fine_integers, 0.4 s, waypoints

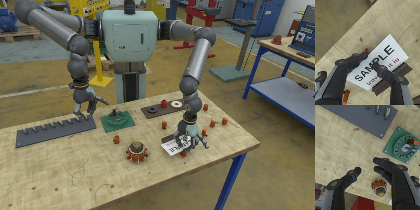R 524 -231 179, -2 1 -100, -72 69 2, 29, tips 0 -24 145, 23 22 147, 0 23 147, -23 102 129. L 654 204 58, 1 -3 -100, -50 -87 2, 30, tips 0 20 142, 23 -9 146, 0 -27 146, -23 -101 130. Base. Camera 1311 -75 771, -80 17 -57, 17 98 5
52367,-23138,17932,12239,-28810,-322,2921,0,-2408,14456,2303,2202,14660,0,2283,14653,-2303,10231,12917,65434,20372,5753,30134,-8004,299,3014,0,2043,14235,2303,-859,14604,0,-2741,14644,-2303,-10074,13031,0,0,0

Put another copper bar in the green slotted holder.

58237,-26958,15733,14710,-27706,96,2886,0,-2440,14463,2303,2233,14668,0,2305,14667,-2303,10191,12917,65318,20706,4221,30387,-7958,147,1101,0,1077,14026,2303,21,14202,0,-1660,14392,-2303,-9050,13856,7,-1,0
